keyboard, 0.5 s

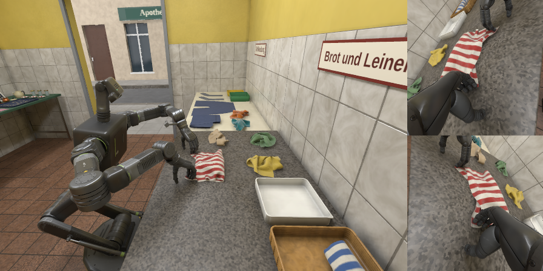R -118 586 804, -5 100 -5, 72 7 69, 56, tips 15 11 124, 21 82 125, 4 82 125, -12 83 122, -27 85 109. L -113 587 1097, -5 100 5, -71 -7 70, 56, tips 15 -11 124, 21 -82 125, 4 -82 125, -12 -83 122, -28 -85 109. Base. Camera 604, -1 41 91, 100 3 0

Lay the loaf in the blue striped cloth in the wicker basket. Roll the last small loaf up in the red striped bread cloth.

L> f1 w7 e3 x1 index 0 0 1
